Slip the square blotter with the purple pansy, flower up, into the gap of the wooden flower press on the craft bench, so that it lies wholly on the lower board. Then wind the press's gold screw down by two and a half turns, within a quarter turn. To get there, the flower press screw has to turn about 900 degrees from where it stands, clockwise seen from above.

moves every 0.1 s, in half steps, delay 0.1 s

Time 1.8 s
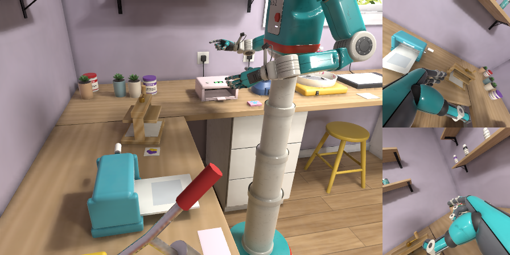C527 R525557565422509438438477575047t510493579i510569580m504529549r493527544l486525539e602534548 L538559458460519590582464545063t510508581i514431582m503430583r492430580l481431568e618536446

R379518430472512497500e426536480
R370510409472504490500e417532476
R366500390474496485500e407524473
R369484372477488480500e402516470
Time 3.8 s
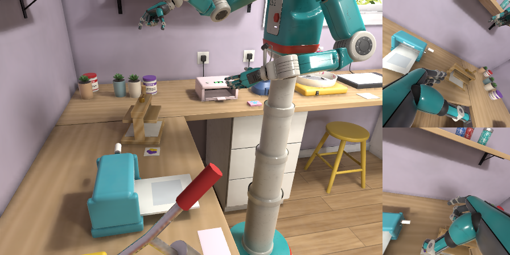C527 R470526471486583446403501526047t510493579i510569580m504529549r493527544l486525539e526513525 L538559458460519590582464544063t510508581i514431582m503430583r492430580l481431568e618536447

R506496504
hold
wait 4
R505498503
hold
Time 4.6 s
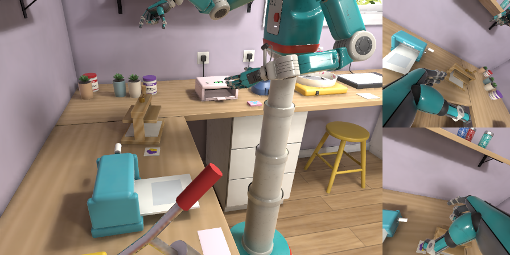C527 R470525471486585449403500526047t510493579i510569580m504529549r493527544l486525539e525512525 L538559458460519590582464544063t510508581i514431582m503430583r492430580l481431568e618536447

R503498503
R503498503
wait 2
R503502503 L503502501
R503508503e501512496 L503508501e498510494
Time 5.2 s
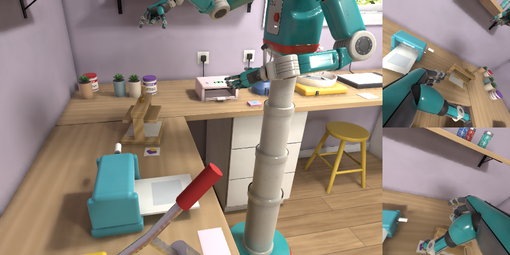C527 R471525471486585449403500526047t510493579i510569580m504529549r493527544l486525539e525512525 L538559458460519590582464544063t510508581i514431582m503430583r492430580l481431568e618536447

R503514501e501524491 L503516501e498518492
R503520501e503530491 L503522501e498524494
R503528503e502534493 L503526501e498528494
R503534503e502540493 L503534501e498536494
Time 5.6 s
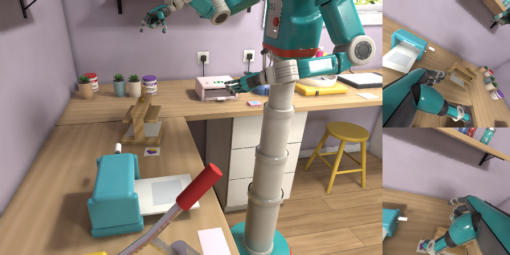C527 R470529471486585449403500526047t510493579i510569580m504529549r493527544l486525539e525516524 L538563458460519590582464544063t510508581i514431582m503430583r492430580l481431568e618539446

R503540501e502546493 L503540503e498540494
R503544501e502548493 L503546501e496542495
R503550503e504550494 L501550502e494544496
R503550503e504550494 L501550502e494544496
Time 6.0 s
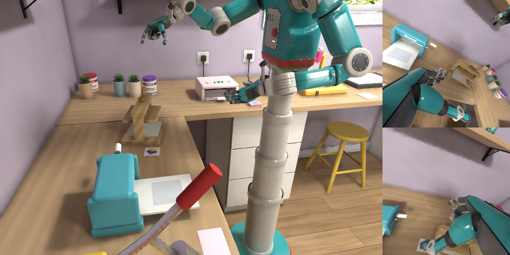C527 R471539471486585449403500526047t510493579i510569580m504529549r493527544l486525539e526526523 L538573458460519590582464544063t510508581i514431582m503430583r492430580l481431568e618547445

R503544501e503546495 L503544501e497542497
R503538501e501542496 L503538501e499540496
R503538503e501542496 L503538503e499540496
R503540503e501544496 L503540503e497540497
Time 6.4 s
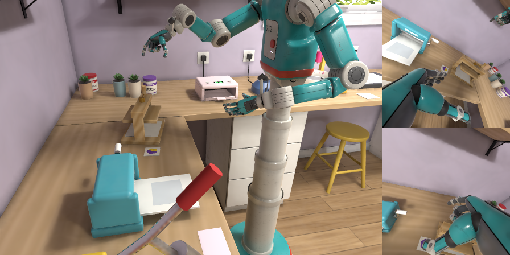C527 R471548471486585449403500526047t510493579i510569580m504529549r493527544l486525539e527536523 L538583458460519590582464544063t510508581i514431582m503430583r492430580l481431568e618556444

R503540503e501542496 L503542501e497542497
R503538501e499542496 L503540501e497542497
R503540501e499544496 L503540501e496542495
R503542503e501546496 L503542501e496542495
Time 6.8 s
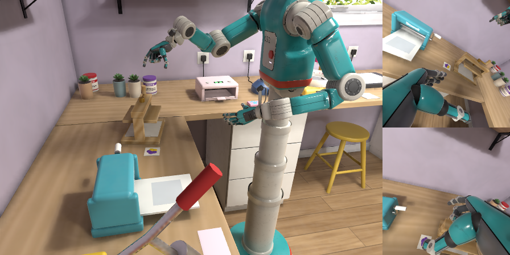C527 R471557471486585449403500526047t510493579i510569580m504529549r493527544l486525539e527546522 L538592458460519590582464544063t510508581i514431582m503430583r492430580l481431568e618564444

R503540503e501544496 L501540502e497542497
R503538501e499542496 L501538502e497542497
R503542501e499544496 L503542501e497542497
R501542504e499544496 L503542501e497542497
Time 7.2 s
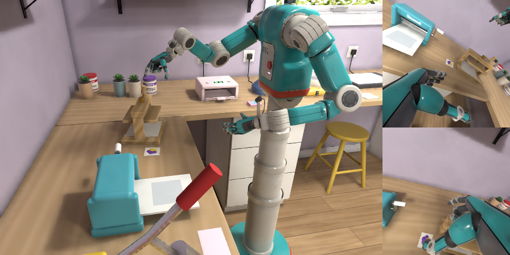C527 R471567471486585449403500526047t510493579i510569580m504529549r493527544l486525539e527556522 L538601458460519590582464544063t510508581i514431582m503430583r492430580l481431568e618573443

R501538504e499544496 L503540501e497542497
R503542501e501546496 L503542501e497542497
R503542501e501544496 L503542501e497542497
R503540503e499542496 L501540502e497542497
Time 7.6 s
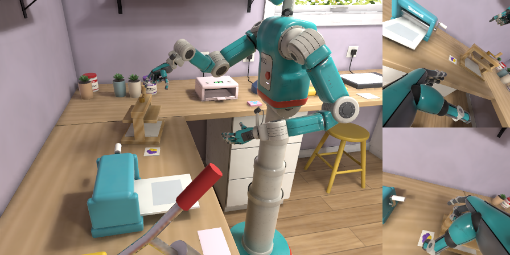C527 R471576471486585449403500526047t510493579i510569580m504529549r493527544l486525539e527566521 L538610458460519590582464544063t510508581i514431582m503430583r492430580l481431568e618582443

R503538503e499542496 L501538502e497540497
R503538503e499542496 L503538501e497540497
R503540501e499544496 L503542501e497540497
R503540501e499544496 L503542501e497542497
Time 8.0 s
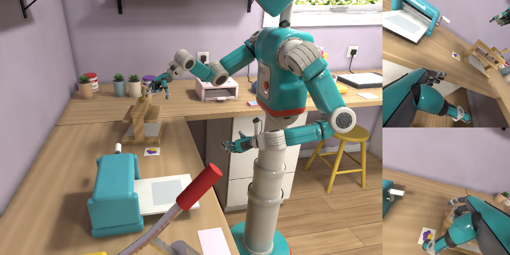C527 R471586471486585449403500526047t510493579i510569580m504529549r493527544l486525539e527578520 L538620458460519590582464544063t510508581i514431582m503430583r492430580l481431568e618592442

R503538501e499544496 L503538501e497542497
R501540502e499544496 L503540501e497542497
R501542504e499546496 L501544502e495542497
R503542503e499546496 L501544502e495542497
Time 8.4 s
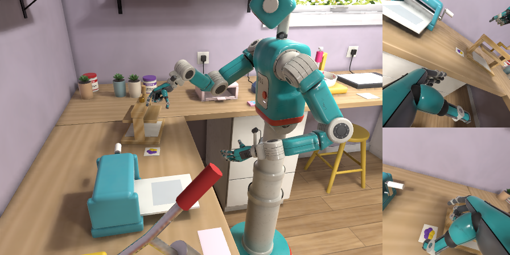C527 R470594471486585449403500526047t510493579i510569580m504529549r493527544l486525539e527586520 L538628458460519590582464544063t510508581i514431582m503430583r492430580l481431568e618599442

R503542501e499546496 L503542501e497542497
R503542501e498546494 L503540501e497542497
R503542501e499546496 L503542501e497542497
R503540503e499544496 L503540501e497540497
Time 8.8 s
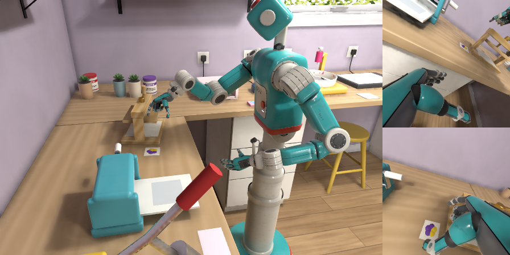C527 R471603471486585449403500526047t510493579i510569580m504529549r493527544l486525539e527596519 L538637458460519590582464544063t510508581i514431582m503430583r492430580l481431568e618608442

R501540504e499544496 L501540502e497540497
R501538502e498544494 L501540502e497540497
R503540501e498544494 L503540501e497540497
R503538501e498544494 L503538501e497540499
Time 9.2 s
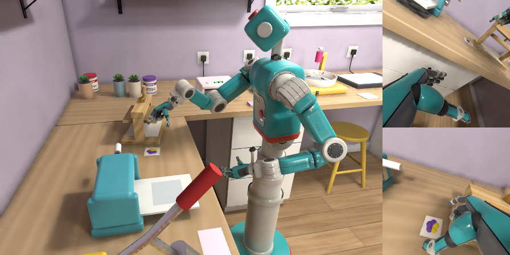C527 R470612471486585449403500526047t510493579i510569580m504529549r493527544l486525539e527606519 L538646458460519590582464544063t510508581i514431582m503430583r492430580l481431568e618616441

R503540503e500546494 L503540501e497540497
R503538503e500546494 L501540502e497540497
R503534501e498542492 L501536502e498538494
R501528502e495538491 L503528501e500536494
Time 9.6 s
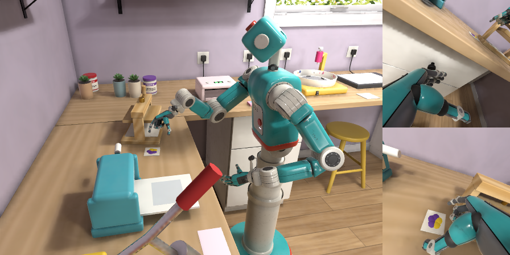C527 R471621471486585449403500526047t510493579i510569580m504529549r493527544l486525539e527617518 L538655458460519590582464544063t510508581i514431582m503430583r492430580l481431568e617624441

R503520501e496530493 L503522501e500528494
R503514501e500520494 L503514501e498518494
Re502510493 L501508502e497510497
hold
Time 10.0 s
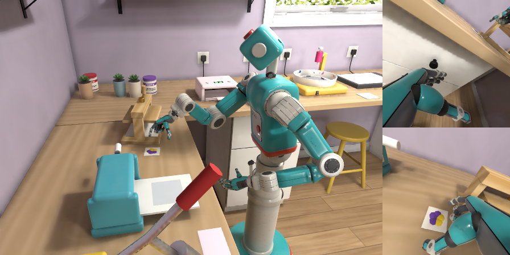C527 R471625471486585449403500526047t510493579i510569580m504529549r493527544l486525539e526623516 L538659458460519590582464544063t510508581i514431582m503430583r492430580l481431568e618630440

hold
L503500501
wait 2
R496510501502492499500
R489518499504484499500
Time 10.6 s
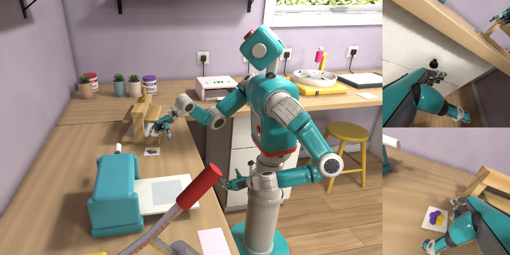C527 R471625471486585449403500526047t510493579i510569580m504529549r493527544l486525539e526624516 L538659458460519590582464544063t510508581i514431582m503430583r492430580l481431568e618630440

R483526499506478500500e485486518
R480532498508474499500e478480524
R478534497510472499500e478476516
R478534497510474499500e484476503
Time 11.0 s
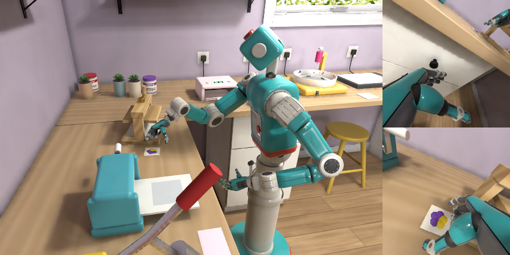C527 R467631470495587452401500511047t510493579i510569580m504529549r493527544l486525539e524622519 L538659458460519590582464544063t510508581i514431582m503430583r492430580l481431568e618630440

R483532499508480499500
R489528499504484501500
R496522499
R501514502
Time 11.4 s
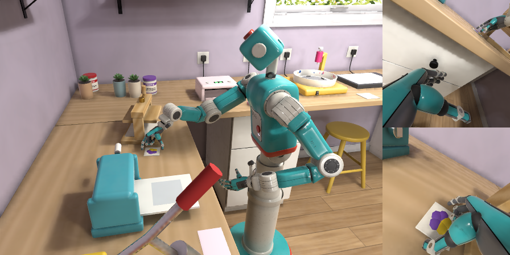C527 R463638470503590457400500494047t510493579i510569580m504529549r493527544l486525539e522618519 L538659458460519590582464544063t510508581i514431582m503430583r492430580l481431568e618630440

R503508503
R503504501502500499500
hold
R504504501
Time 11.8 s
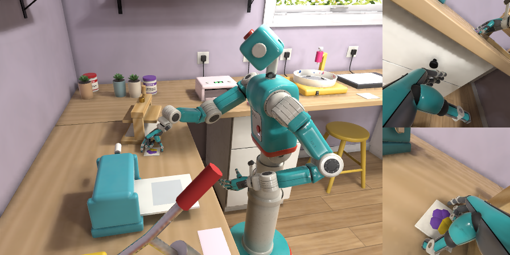C527 R463640470503590457400500493047t511493579i510569580m504529549r493527544l486525539e522618519 L538659458460519590582464544063t510508581i514431582m503430583r492430580l481431568e618630440

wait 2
Rt498502499i500497498
Rt499509496i500488493
Rt499512493i500488493
Rt499512494i500494495
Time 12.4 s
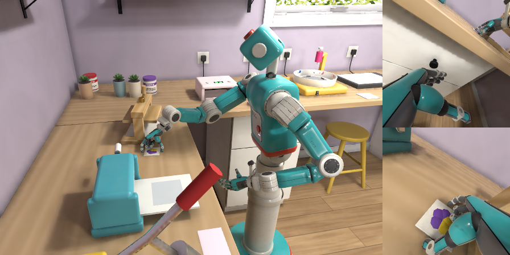C527 R463640470503591458400501493042t511495578i510564578m504529549r493527544l486525539e522618519 L538659458460519590582464544063t510508581i514431582m503430583r492430580l481431568e618630440

Rt499503501i500497501m500500499r500500499
Rt499503503i501489502m500500498r500500498l501500498
Rt499504503i501488501
R513496502498510501500t499510498i501488496m500500498r500500498
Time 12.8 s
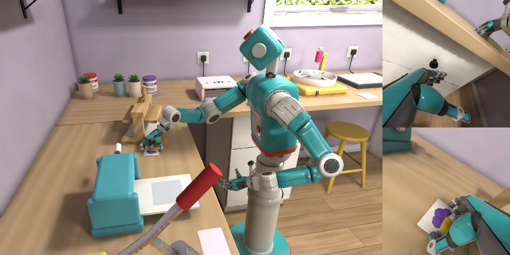C527 R463640470503591458400500493035t511501575i510561575m504529548r493527543l486525539e522618519 L538659458460519590582464544063t510508581i514431582m503430583r492430580l481431568e618630440

R525494500500520500500t499514497i501489496m500500498r500500498l500500498
R535494499500530500500t499516497i501489496m500500498
R542496499500536500500t500516498i501487497m500500498r500500498e517522501
R544498500500538500500i502485497m500500498l501501499e513518502
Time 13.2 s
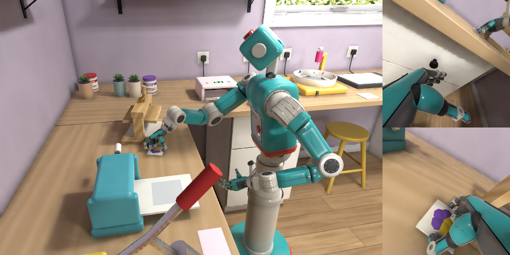C527 R467639469498591458400501507035t511500574i510560573m504529546r494526541l486525536e524622519 L538659458460519590582464544063t510508581i514431582m503430583r492430580l481431568e618630440

R542498501500536500500e513516494
R537498499500530500500m500500498r500500498l500501499e515512487
R529498499500524500500t501512499i501488498r500500499
Rt500504500i500496500m500500501
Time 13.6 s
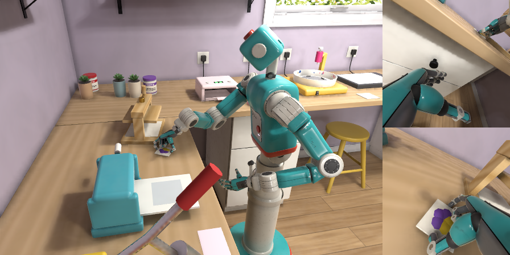C527 R475639469487590460405500532035t511500574i511561573m504529543r494527539l486526535e527626518 L538659458460519590582464544063t510508581i514431582m503430583r492430580l481431568e618630440

R505498503500504500500t500499501i500501501r500500501l500500501
Rt500497503i500503503m500500501
Rt501494504i500506505
Rt500493504i500506505m500500502r500500501l500500501
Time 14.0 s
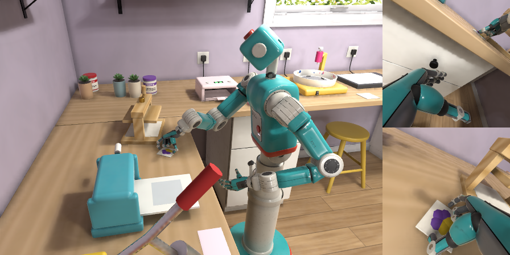C527 R477639469484591461407500538037t511499576i510562575m504529544r494526539l486527535e528627517 L538659458460519590582464544063t510508581i514431582m503430583r492430580l481431568e618630440

Rt499496502i500505503m500500503r500499502
Rt499498501m500500504r500500501l500500501
R503498501498500501500r500500501l500500501
R504498507492500502500r500501503l500499503
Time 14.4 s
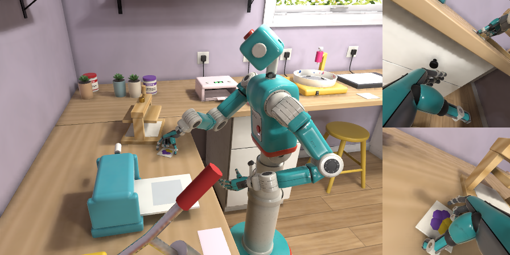C527 R477639469484591461407500538047t511493579i510569580m504529547r494526541l486527537e528626517 L538659458460519590582464544063t510508581i514431582m503430583r492430580l481431568e618630440

R507498517485500507500e503514528
R510498524478500509500e505516547
R510500526474500510500e509516554
R509504520478500509500e512516543
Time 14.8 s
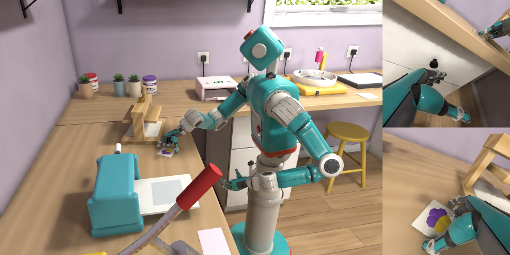C527 R478639471480585452407500538047t511492580i510570580m504529548r494527544l486526539e529629523 L538659458460519590582464544063t510508581i514431582m503430583r492430580l481431568e618630440

R507508515483500507500e512514525
R504506507
R503504503
Rt499500500
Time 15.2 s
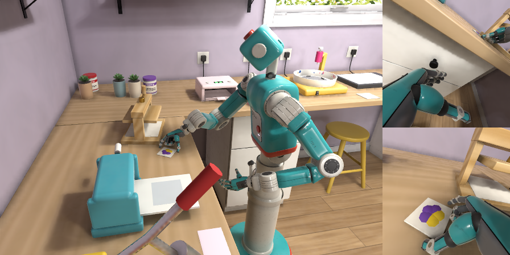C527 R479640474476578442407500538047t511492580i510570580m504529549r494527544l486526539e532632530 L538659458460519590582464544063t510508581i514431582m503430583r492430580l481431568e618630440

Rt497500500
R500500500500500500500
Ri498500501
R503502501t496500500
R503504501i499499500
R501506502t496500500
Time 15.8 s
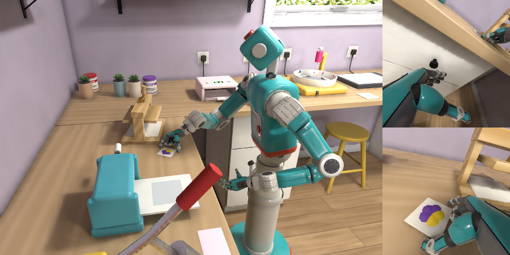C527 R479640474476577441407500538048t512492580i511570581m504529549r494527544l486526539e532632530 L538659458460519590582464544063t510508581i514431582m503430583r492430580l481431568e618631440

Rt495500500i498499500
Ri498499500
Rt497506497i498491495
Rt498512492i499488492
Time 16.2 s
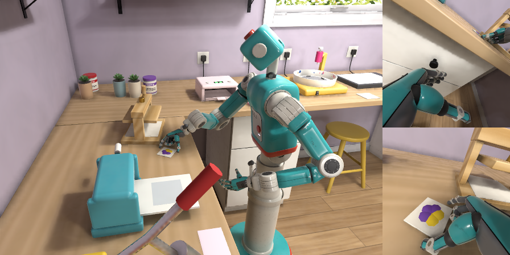C527 R479640474476577441407500538048t512492580i511570580m504529549r494527544l486526539e532632530 L538659458460519590582464544063t510508581i514431582m503430583r492430580l481431568e618631440

Ri499487494
Rt498508496i500497498
Rt498504501i500493499r500500499
Rt499507501i500488498m500500498r500500498l501500498
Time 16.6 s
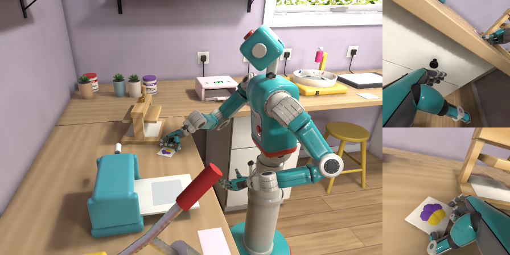C527 R479641474476577441407500538035t511501573i510562573m504529549r494527544l486526539e532632530 L538659458460519590582464544063t510508581i514431582m503430583r492430580l481431568e618631440

R503496501t499508501i500487498
R503490501t499511500i501487498m500500498r500500498
R503480501t500514499m500500498r500500498l500500498
R503472501
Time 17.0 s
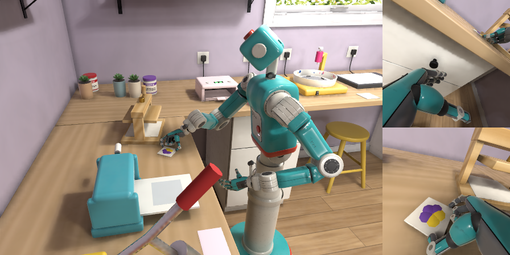C527 R479639474476578442407500538036t511499574i510560573m504529546r494527541l486526538e532632530 L538659458460519590582464544063t510508581i514431582m503430583r492430580l481431568e618630440

R503470501t500516499i502486498m500500498r500500498
R501468502i502485497m500500498l500500498
R501474502
R503486501m500500498r500500498l500501499
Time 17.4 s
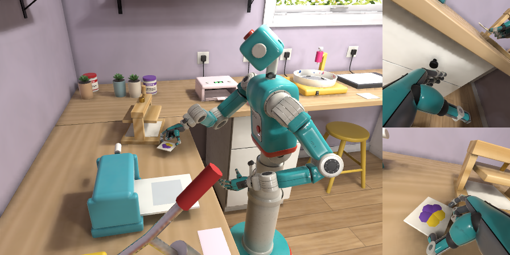C527 R479633474476578442407500538036t511499574i510560573m504529544r494527539l486526535e530630529 L538659458460519590582464544063t510508581i514431582m503430583r492430580l481431568e618630440

hold
hold
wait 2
R502498512500508500500
R501498523498518501500
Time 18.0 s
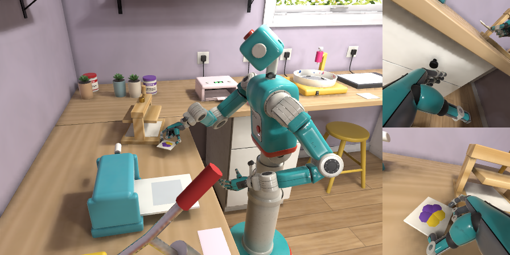C527 R479632474476578442407500538036t511499574i510560573m504529542r494527538l486527535e530630528 L538659458460519590582464544063t510508581i514431582m503430583r492430580l481431568e618630440

R500496534498526501500
R502496539499532503500
R501496542499534503500
R501496542500534500500
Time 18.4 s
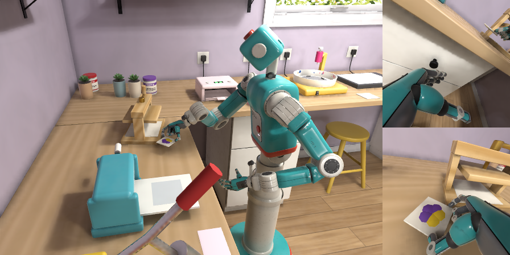C527 R479632480466577446416500554036t511499574i510560573m504529542r494527538l486527535e531631529 L538659458460519590582464544063t510508581i514431582m503430583r492430580l481431568e618630440

R501496542500534500500e499498504
R500496540499536503500t501517498m500501499r499501500l500501499
R501494542499536503500
R501494542499534503500
